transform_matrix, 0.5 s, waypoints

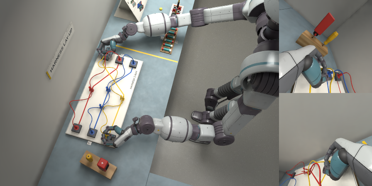R 858 40 69, 0 96 -29, 98 -6 -21, 0, tips 23 49 133, 28 67 136, 9 56 78. L 701 516 73, 96 -7 -25, -3 -98 18, 0, tips 24 -47 133, 28 -66 136, 9 -56 79. Base. Camera 453 851 1495, 8 -41 -91, -96 -27 4
right matrix: 0.216 0.976 -0.003 0.858 0.284 -0.060 0.957 0.040 0.934 -0.207 -0.290 0.069; gripper: 0.000; thumb: 0.023 0.049 0.133; index: 0.028 0.067 0.136; middle: 0.009 0.056 0.078
left matrix: 0.263 -0.029 0.964 0.701 0.167 -0.983 -0.075 0.516 0.950 0.181 -0.254 0.073; gripper: 0.000; thumb: 0.024 -0.047 0.133; index: 0.028 -0.066 0.136; middle: 0.009 -0.056 0.079
base: 0.000 0.000 0.000

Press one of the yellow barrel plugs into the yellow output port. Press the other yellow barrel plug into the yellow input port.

right matrix: 0.218 0.976 -0.003 0.857 0.281 -0.060 0.958 0.029 0.935 -0.209 -0.288 0.065; thumb: 0.028 0.069 0.121; index: 0.032 0.049 0.123
left matrix: 0.263 -0.029 0.964 0.693 0.167 -0.983 -0.075 0.516 0.950 0.181 -0.254 0.069; thumb: 0.026 -0.061 0.126; index: 0.031 -0.052 0.127
